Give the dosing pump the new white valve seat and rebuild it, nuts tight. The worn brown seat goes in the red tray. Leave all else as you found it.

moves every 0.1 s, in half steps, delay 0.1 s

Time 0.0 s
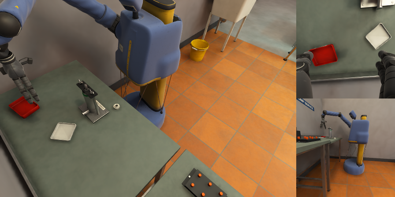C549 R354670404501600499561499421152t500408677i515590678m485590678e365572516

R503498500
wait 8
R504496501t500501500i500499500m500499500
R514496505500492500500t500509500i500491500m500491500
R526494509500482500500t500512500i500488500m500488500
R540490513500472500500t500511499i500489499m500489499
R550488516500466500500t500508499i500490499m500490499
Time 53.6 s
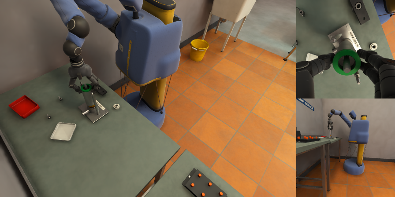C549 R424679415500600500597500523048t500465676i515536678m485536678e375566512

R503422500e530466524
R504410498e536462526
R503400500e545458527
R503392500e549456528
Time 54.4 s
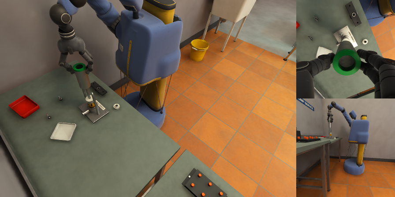C549 R424641415501600500597499523048t500465676i515536678m485536678e393549524

Re510496500
R503496500
hold
R503492502
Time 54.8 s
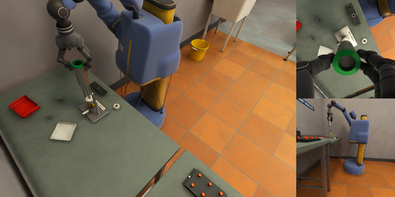C549 R424639414501600500597499523048t500465676i515536678m485536678e394548524

R500480503
R495468507
R480472518
R462490532e478496534
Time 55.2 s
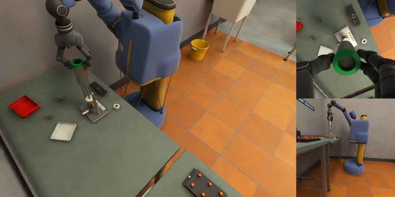C549 R423636415500600500597499523048t500465676i515536678m485536678e395546527

R443516545e451506544
R432534555501500498500e435514550
R428544559e428520552
R431546559e431522552
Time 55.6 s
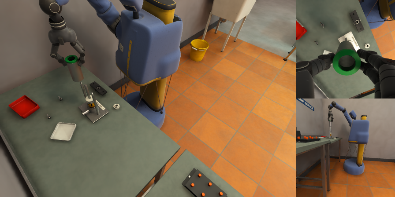C549 R410641425501600500597499523048t500465676i515536678m485536678e382549537

R436554555e432526547
R442562550e435528540
R451574541e437534526
R458584534e438540518
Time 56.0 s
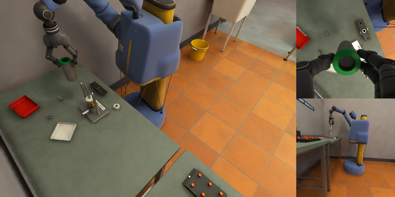C549 R396654436501600500597499523048t500465676i515536678m485536678e368555546

R473592525e443544504
R483598517e446546493
R493600510e451548480
R499600504e455550473
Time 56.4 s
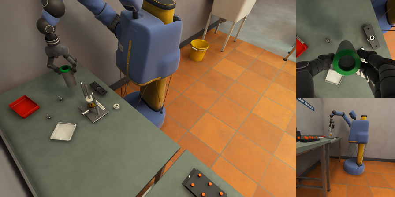C549 R390675441501600501597499523048t500465676i515535678m485536678e357564544

R503596500e460548469
R503590500e463548469
R504570501e471538475
R503546502e480528483
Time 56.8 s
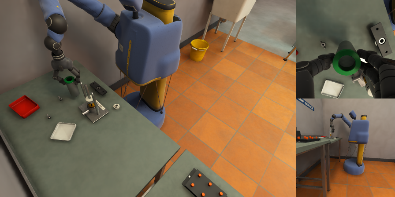C549 R390693441501600501597499523048t500465676i515536679m485536678e352572539

R504524501e489516492
R503512500e492512497
Re496506499
R503500500
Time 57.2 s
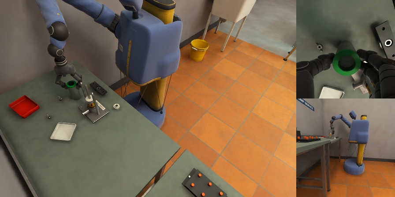C549 R390701441501600500597499523048t500465676i515536678m485536678e349575536

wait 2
R504502501t500516495i500486496m500487497
Rt500506499i500495499m500495499
R503500500t500499500i500501500m500501500
R503498500t500499500i500503500m500503500
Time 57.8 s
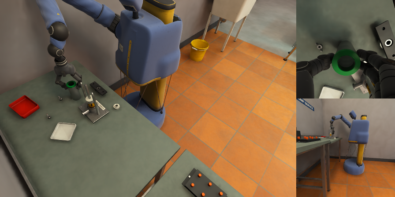C549 R390701441501600500597499523052t500462677i515537678m485537678e349576536

R503496500t500497500i500503500m500503500
R503492500t500496500i500504500m500504500
R503476500t500492500i500506500m500506500
R504458501t500494500e510480517
R504438501t500497500i500503500m500503500e518470523
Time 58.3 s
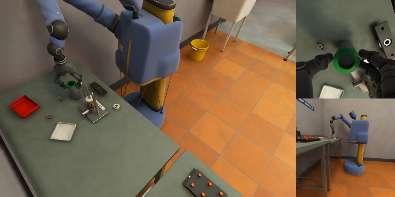C549 R390697441501600500597499523064t500456677i515543678m485543678e351573538

R507424497t500501500i500499500m500499500e523466523
R513408489t500506499i500495499m500495499e533462519
R524400480t500503500i500497500m500497500e543456509
R546404466t500506499i500495499m500495499e551458490
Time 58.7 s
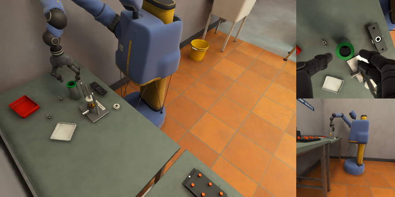C549 R391682440501600500597499523060t500458676i515541678m485541678e355567542

R562416454t500499500i500501500m500500501e555464471
R572436443i500501500e556474452
R578450438500500500500t500497501e555478443
R585468435m500501500e554488435
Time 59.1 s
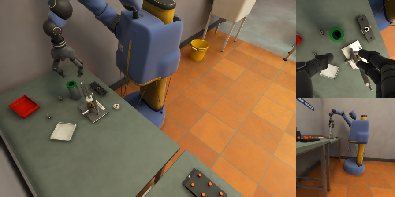C549 R404666430501600500597499523059t500459676i515540678m485540678e367559537

R587484437e549498432
R577518444e533514430
R561548455e512528432
R539582469e487542439
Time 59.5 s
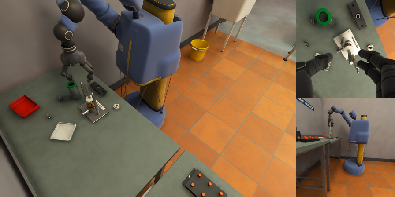C549 R420665418501600501597499523060t500458677i515540678m485541678e378558523

R520600485e468552448
R510608497e460556457
R504602501e462554463
R502578501e471542472
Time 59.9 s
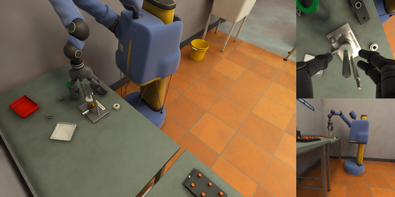C549 R424689415501600501597499522060t500458677i515540678m485541678e373570509

R503552502e481530482
R504524501
hold
hold
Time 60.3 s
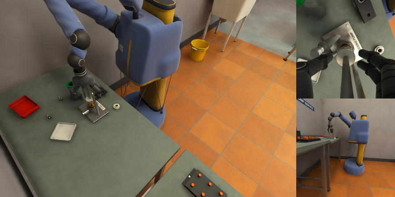C549 R424696415501600500597499523060t500458677i515540678m485541678e371573506

R502498501
hold
hold
R501502498
R500506497499498502500t500504500i500496500m500496500
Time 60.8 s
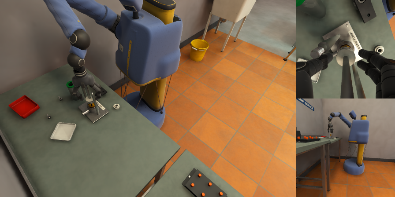C549 R424696415501600500597499523060t500458677i515540678m485541678e371573506

R500506497t500505500m500495500
Rt500505500i500496500m500495500
Rt500505500i500496500m500495500
Rt500505500i500496500m500495500
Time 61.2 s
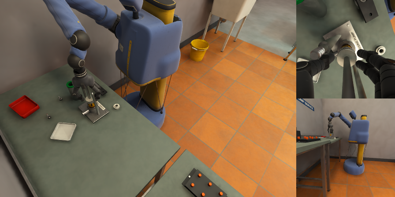C549 R424697414501600500597499523050t500463677i515536678m485535678e371574506

Rt500506500i500496501m500495500
Rt500506500i500496501m500495500
Rt500501500i500495500m500500499
Rt500505499i500497499m500496499
Rt500513496i500491497m500489497
Rt500521493i500485496m500483496
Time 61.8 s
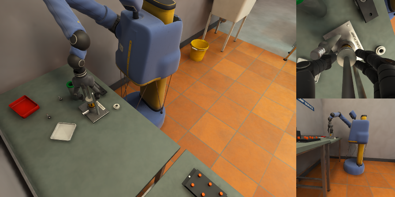C549 R424697414501600500597499523040t500469677i515531678m485531678e371574506

Rt500522492i500483495m500482495
Rt500522492i500483495m500482495
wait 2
R503484500
R503464500
R503430500
R503402500e526454533
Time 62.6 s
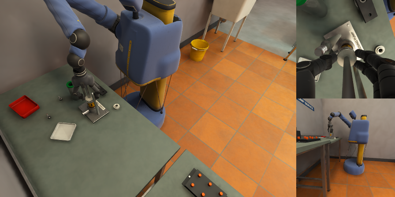C549 R424693414501600500597499523040t500469676i515531678m485531678e372571509

R496386499e533448540
R484388498e533450540
R458404497e521462539
R435426495e510472534
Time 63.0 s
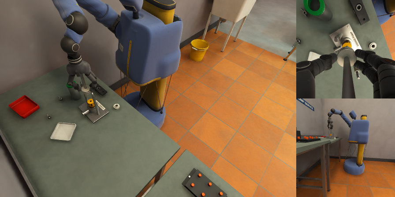C549 R421671415501600499597499524040t500469676i515531678m485531678e378560518

R410464495e491492526
R397496496e480506518
R393524495e469518510
R397542496e463526501
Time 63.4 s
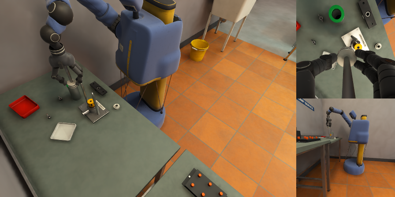C549 R402665414501600500597499523040t500469676i515531678m485531678e374561523

R410558495e459534493
R422574496e455540488
R441590497e454548482
R461600499499502502500e453554479
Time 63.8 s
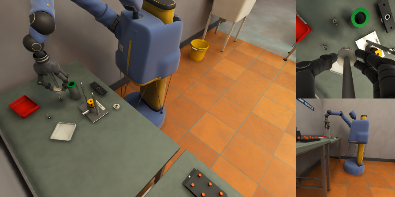C549 R383679412501600500597499523040t500469676i515531678m485531678e365568521

R480608501e457558474
R492610501e460558469
R500610500e463560466
R504606501e466560466
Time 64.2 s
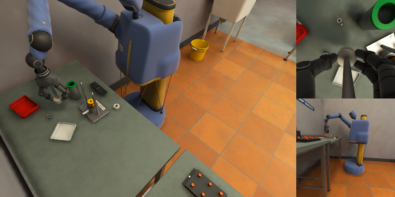C549 R378699412501600500597499523040t500469676i515531678m485531678e359577517

R504584501e473552473
R503560502e482540480
R503532500
R504516501
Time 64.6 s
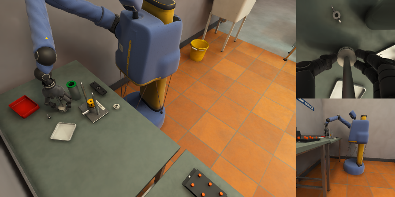C549 R378718412501600500597499523040t500469676i515531678m485531678e353587512

R503504500
hold
hold
hold
Rt500511497i500491498m500491498
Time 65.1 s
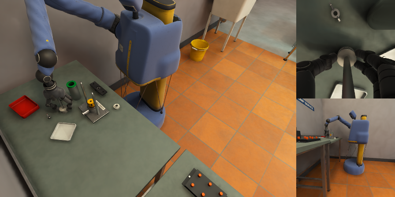C549 R378720412501600499597499523042t500467677i515532678m485532678e352588511

Rt500499500i500499500m500499500
R503496500t500499500i500501500m500501500
R503496500t500498500i500503500m500503500
R503494500t500497500i500504500m500504500
R503490500t500493500i500507500m500507500
R503478500t500493500m500505500
R503462500t500501500i500499500m500498500
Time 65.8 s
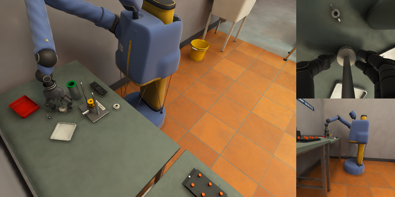C549 R378719412501600499597499523053t500462677i515537678m485538678e353587512

R503434500i500496500
R503410500e525454520
R503394500t500501500e533444523
R507390500e535448523
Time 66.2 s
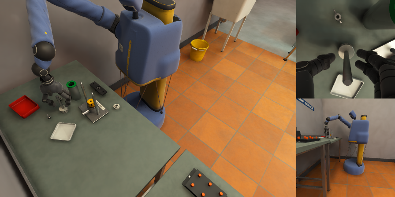C549 R378704412501600499597499523048t500464677i515535678m485535678e357578517

R514394500e537452521
R524396500
R543402501
R563412501
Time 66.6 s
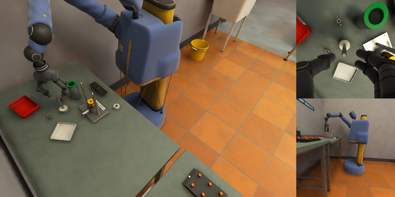C549 R382683413501600499597500523048t500464677i515535678m485534678e365568522

R580428501
R585446501503500500500e542472493
R572466502
R556480501
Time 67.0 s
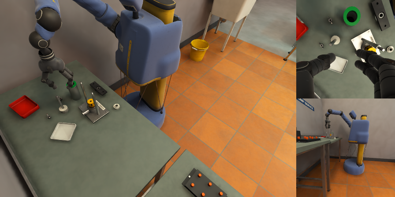C549 R395670413501600499597500523048t500464677i515535678m485534678e372562522

R559488503
R574494503
R588510504
R591532503e512510467
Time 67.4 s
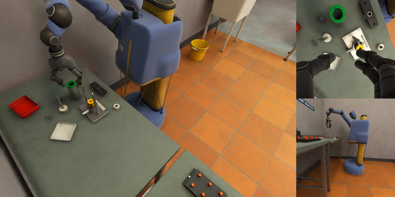C549 R410667414501600500597499523048t500464677i515535678m485534678e377561519

R572562502
R550586502
R526600501
R512602501e471552458
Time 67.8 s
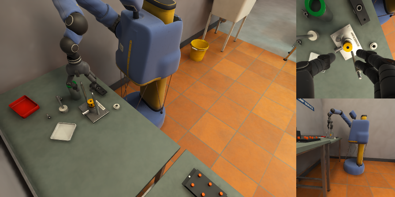C549 R424682414500600500597499523048t500464677i515535678m485534678e374568510

R504594501500500500500
R504580501
R502562501
R502544501
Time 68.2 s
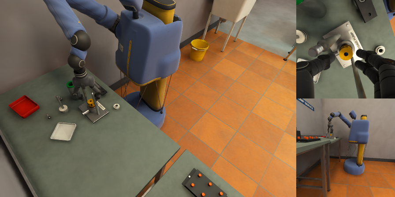C549 R424700414501600501597499523048t500464677i515534678m485534678e370576503

R502520501
R503504500
hold
hold
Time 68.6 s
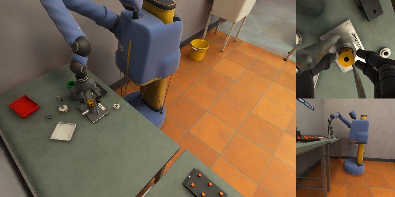C549 R424705415501600500597499523048t500464677i515534678m485534678e369578502

R501506498
R500512500t500504500i500495500m500496500
R500510500t500505500m500495500
R503502500t500505500i500495500m500495500
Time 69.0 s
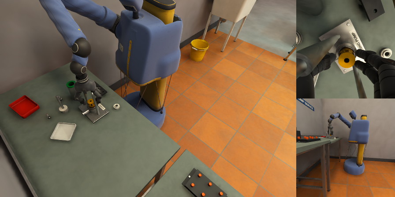C549 R424707414501600501597499523042t500467677i515531678m485532678e368579501

Rt500505500i500495500m500495500
Rt500505500i500495500m500495500
Rt500505500i500495500m500495500
Rt500505500i500495500m500495500
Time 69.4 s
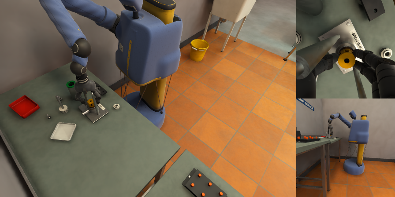C549 R424707414501600500597499523031t500472677i515526678m485526678e369579501

Rt500501500i500499500m500499500
Rt500505498i500497498m500496498
Rt500509496i500493497m500493497
Rt500513496i500491497m500490497
Rt500512496
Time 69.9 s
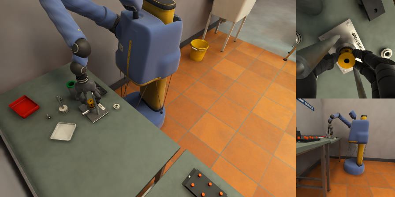C549 R424707414501600500597499523029t500474676i515525678m485525678e369579501

hold
hold
R503488500
R503476500e505486511
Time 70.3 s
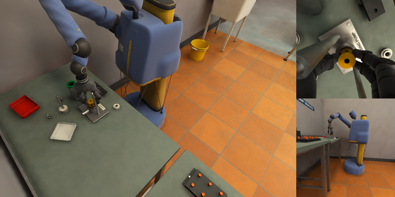C549 R424706414501600500597499523028t500474676i515525678m485525678e369579502

R503458500e509478519
R502442501e511472523
R501418498e515462530
R503400500e522454535
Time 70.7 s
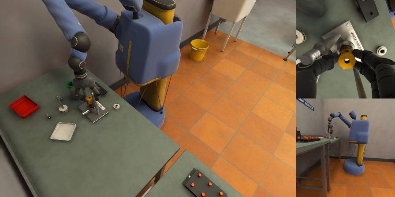C549 R424695414501600500597499523028t500474676i515525678m485525678e371573507

R503390500500500500500e528450540
R507388497e535450537
R516392492e543452526
R529400484e555458509
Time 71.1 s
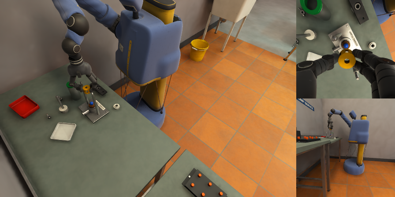C549 R425672414501600500597499523028t500474676i515525678m485525678e378562515

R553424467
R574456455
R589492448
R593518446
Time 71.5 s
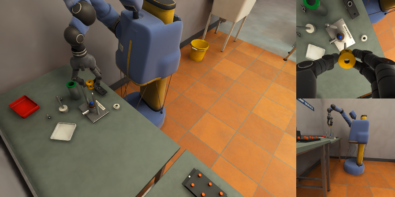C549 R436661407501600500597499523028t500474676i515525678m485525678e388558511

R589542448e549526427
R582560453
R567578464
R550592474
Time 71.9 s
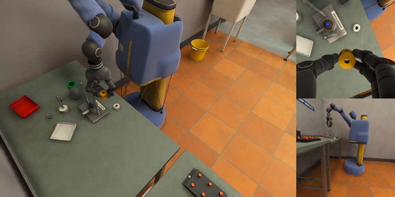C549 R455673396501600501597499523028t500474676i515525678m485525678e401565493

R528602485
R516608494e479556453
R507610500e476556458
R503610502e475558460
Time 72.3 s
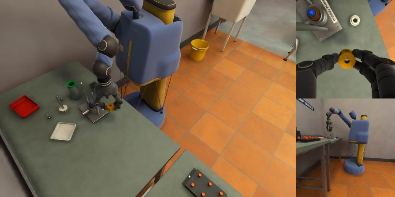C549 R459693394501600501597499523028t500474676i515525678m485525678e399574484

R499610504e475560460
R500602503
R500582503
R502556501
